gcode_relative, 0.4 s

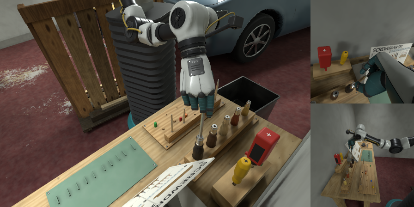R 575 -581 260, 19 9 -98, 42 -91 0, 11, tips 16 28 124, 15 66 125, 6 43 74, -10 40 66, -21 39 60. Base. Camera 654 -923 598, -43 60 -68, 85 51 -9

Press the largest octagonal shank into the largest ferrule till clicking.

G91 G1 X-0.1 Y1.5 Z-13.1 A0.0 B0.0 C0.0 S11.0
